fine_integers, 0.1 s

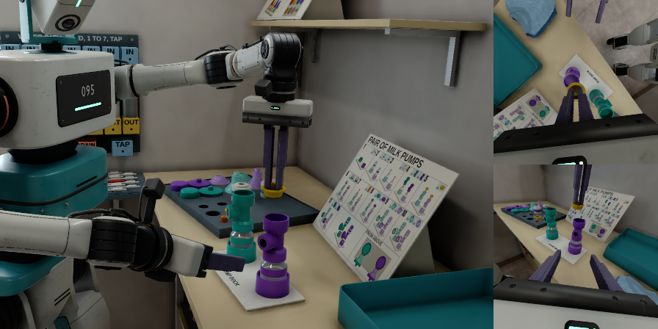R 476 -156 149, 31 86 -41, 94 -34 0, 73. L 531 38 237, -1 0 -100, -100 1 1, 11. Base. Camera 714 -959 529, -23 94 -25, 97 24 3
47631,-15621,14948,-18134,-12717,-11714,7330,53118,3754,23727,22035,-22324,-111,1059,0,0,0

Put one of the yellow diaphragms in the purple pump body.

47647,-15603,14934,-18127,-12710,-11706,7330,54104,2497,21786,21400,-22988,40,823,0,3,1
